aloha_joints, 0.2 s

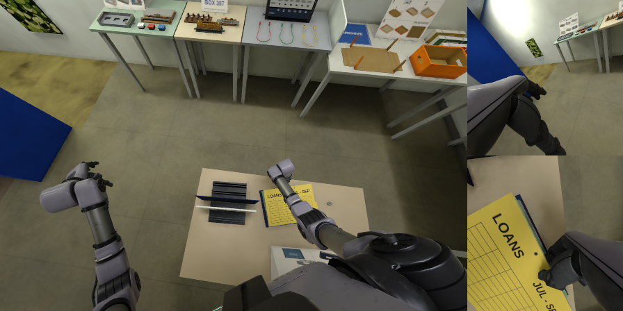R joints 2 8 57 -2 -76 -12, 237 -384 847, -79 -24 -57, 58 4 -82, 1, tips 14 40 123, 21 56 126, 5 56 126, -12 43 55, -28 41 51. L joints 14 23 96 10 -68 27, 575 432 1166, 14 -6 -99, -92 -39 -11, 96, tips 15 12 123, 26 -105 124, 5 -106 125, -16 -106 122, -40 -102 103. Torso joints 733. Base. Camera 212 -21 1820, 34 -14 -93, -37 -93 0
[0.253, 0.396, 1.667, 0.177, -1.188, 0.476, 1.00, 0.015, 0.012, 0.123, 0.026, -0.105, 0.124, 0.005, -0.106, 0.125, -0.016, -0.106, 0.122, -0.040, -0.102, 0.103, 0.034, 0.134, 1.003, -0.043, -1.323, -0.214, 0.01, 0.014, 0.040, 0.123, 0.021, 0.056, 0.126, 0.005, 0.056, 0.126, -0.012, 0.043, 0.055, -0.028, 0.041, 0.051, 0.733, 0.000, 0.000, 0.000]

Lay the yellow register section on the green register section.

[0.252, 0.396, 1.668, 0.176, -1.188, 0.477, 1.00, 0.015, 0.012, 0.123, 0.026, -0.105, 0.124, 0.005, -0.106, 0.125, -0.016, -0.106, 0.122, -0.040, -0.102, 0.103, 0.013, 0.149, 1.015, 0.014, -1.249, -0.240, 0.00, 0.021, 0.073, 0.106, 0.019, 0.029, 0.113, 0.005, 0.037, 0.114, -0.012, 0.043, 0.055, -0.028, 0.041, 0.051, 0.733, 0.000, 0.000, 0.000]
